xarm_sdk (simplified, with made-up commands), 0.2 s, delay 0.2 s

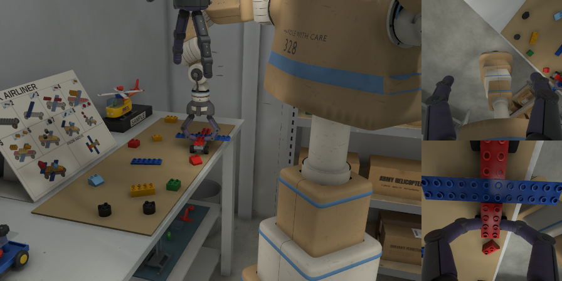R 195 -401 843, 0 0 -100, -82 57 0, 25, tips 0 -23 130, 0 19 129. L 407 46 1196, 0 0 -100, 0 -100 0, 126, tips 0 75 146, 0 -74 147. Base. Camera 684 723 1326, -40 -84 -36, -91 42 0
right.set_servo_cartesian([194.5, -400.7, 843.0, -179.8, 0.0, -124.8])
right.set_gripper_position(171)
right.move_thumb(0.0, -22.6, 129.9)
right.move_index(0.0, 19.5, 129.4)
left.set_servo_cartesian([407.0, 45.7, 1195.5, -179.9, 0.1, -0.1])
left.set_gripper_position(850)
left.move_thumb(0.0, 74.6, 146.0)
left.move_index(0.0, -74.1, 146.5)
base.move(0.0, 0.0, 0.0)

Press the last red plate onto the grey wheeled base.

right.set_servo_cartesian([194.7, -400.9, 840.5, -179.8, 0.0, -124.8])
right.set_gripper_position(71)
right.move_thumb(0.0, -15.4, 126.6)
right.move_index(0.0, 7.5, 123.3)
left.set_servo_cartesian([407.3, 45.3, 1195.5, -179.8, 0.1, -0.1])
base.move(-0.1, 0.0, 0.0)
